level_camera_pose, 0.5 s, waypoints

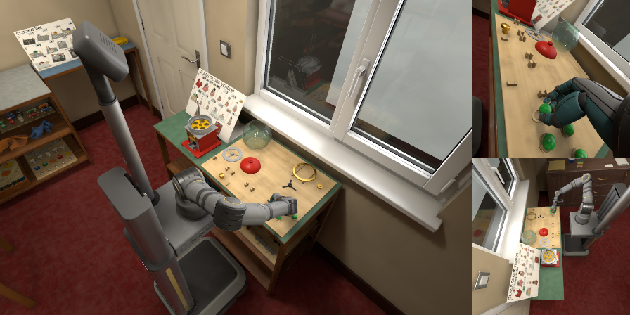R 167 1069 674, -20 98 2, 12 0 99, 17, tips 12 22 104, 20 52 106, 5 53 105. Base. Camera 1920, 0 74 68, 100 0 0
R542767419480598502512500599017t500500500i500500500m500500500 B500500500

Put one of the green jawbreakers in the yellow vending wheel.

R542766418480598502512500599002t501508499i499495498m500497499
